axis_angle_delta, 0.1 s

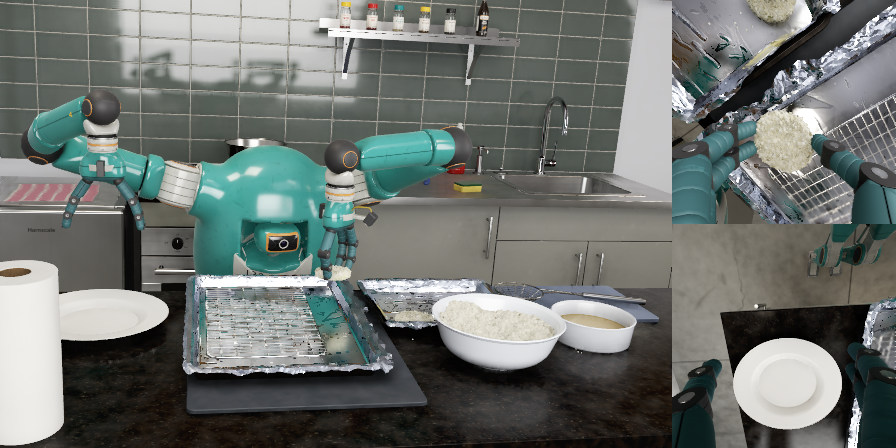R 371 -376 168, 1 0 -100, 0 100 0, 126, tips 0 -75 146, 12 74 147, -12 74 147. L 465 97 96, 0 0 -100, 80 -60 0, 54, tips 0 36 145, 12 -35 146, -12 -35 146. Camera 1933 -184 565, -95 18 -24, 17 98 5

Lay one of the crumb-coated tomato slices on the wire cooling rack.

right position: 0.0 0.0 0.0
left position: 0.2 -5.4 0.0; rotation: 0.00 0.00 -1.00 2.0; gripper: 3.9; thumb: 0.0 -0.2 0.0; index: 0.0 0.2 0.0; middle: 0.0 0.2 0.0
